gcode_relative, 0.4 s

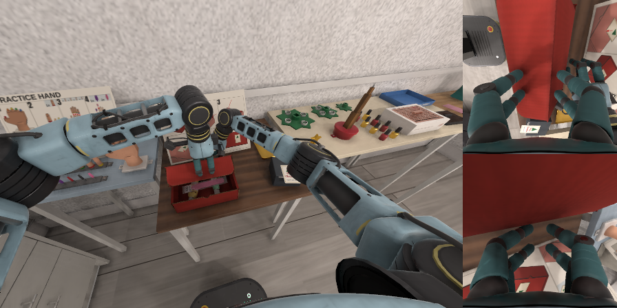R 607 -35 83, 4 47 -88, -1 88 47, 18, tips 19 -17 131, 19 18 131, -19 17 131, -19 -17 131. L 474 -20 202, 14 0 -99, 99 -2 14, 50, tips 19 33 131, 19 -33 131, -19 -33 131, -19 33 131. Base. Head -15 46. Camera 132 -21 586, 67 -18 -72, -26 -97 0

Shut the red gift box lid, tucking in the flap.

T1 G91 G1 X0.0 Y0.0 Z0.0 A0.0 B0.0 C0.0 S18.2
T2 G91 G1 X-4.2 Y0.0 Z-25.0 A0.0 B-8.5 C0.4 S50.1
